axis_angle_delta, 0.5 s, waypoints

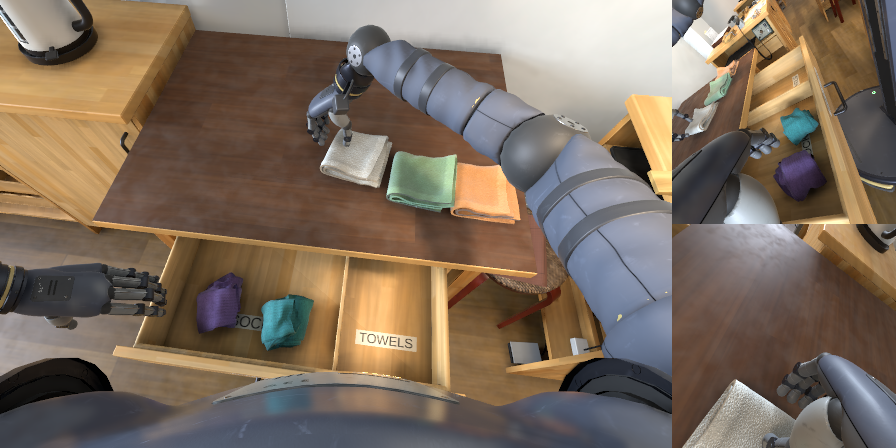R 618 6 844, -8 -21 -97, 34 91 -23, 43, tips 15 18 124, 21 76 125, 4 76 125, -13 76 122, -28 78 109. L 230 350 863, 0 0 -100, -18 98 0, 96, tips 15 22 118, 21 -115 119, 4 -115 120, -12 -116 116, -28 -113 96. Base. Head 0 62. Camera 114 0 1396, 47 0 -88, 0 -100 0

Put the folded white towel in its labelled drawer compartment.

right position: 0.0 0.0 -2.1; gripper: 4.3; thumb: 0.0 0.0 0.0; index: 0.0 0.0 0.0; middle: 0.0 0.0 0.0; ring: 0.0 0.0 0.0; little: 0.0 0.0 0.0
left position: 0.0 0.0 0.0; thumb: 0.0 0.0 0.0; index: 0.0 0.1 0.0; middle: 0.0 -0.1 0.0; ring: 0.0 0.0 0.0; little: 0.0 0.0 0.0
